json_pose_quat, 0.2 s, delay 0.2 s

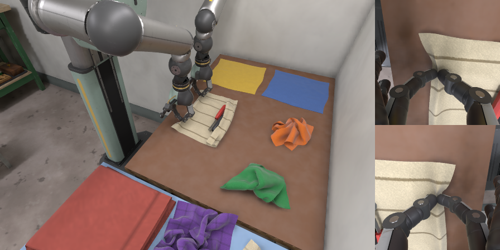R 401 -87 830, 0 -1 -100, -100 -1 0, 0, tips 0 -9 145, 23 82 144, 0 6 146, -23 78 145. L 399 100 829, 0 1 -100, 100 0 0, 0, tips 0 9 145, 23 -77 145, 0 -7 148, -23 -78 145. Base. Camera 726 -655 1429, -34 63 -70, 89 45 -2
{"right": {"position": [0.401, -0.087, 0.830], "rotation": [0.003, 0.709, -0.705, 0.001], "gripper": 0.000, "thumb": [0.000, -0.009, 0.145], "index": [0.023, 0.082, 0.144], "middle": [0.000, 0.006, 0.146], "ring": [-0.023, 0.078, 0.145]}, "left": {"position": [0.399, 0.100, 0.829], "rotation": [0.003, -0.707, -0.707, -0.003], "gripper": 0.000, "thumb": [0.000, 0.009, 0.145], "index": [0.023, -0.077, 0.145], "middle": [0.000, -0.007, 0.148], "ring": [-0.023, -0.078, 0.145]}, "base": [0.000, 0.000, 0.000]}

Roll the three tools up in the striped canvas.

{"right": {"position": [0.399, -0.087, 0.833], "thumb": [0.000, -0.001, 0.140], "index": [0.023, 0.088, 0.140], "middle": [0.000, -0.007, 0.138], "ring": [-0.023, 0.085, 0.141]}, "left": {"position": [0.398, 0.100, 0.832], "thumb": [0.000, 0.000, 0.140], "index": [0.023, -0.085, 0.141], "middle": [0.000, 0.008, 0.138], "ring": [-0.023, -0.086, 0.141]}}
